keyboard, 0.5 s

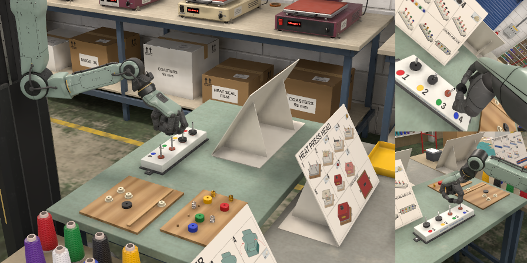R -113 886 1817, 0 100 -1, 91 0 -42, 14, tips 22 33 129, 24 78 131, 8 54 76, -14 52 67. Base. Camera 988, -1 43 90, 100 2 0

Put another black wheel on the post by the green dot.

> d3 f8 w9 x14
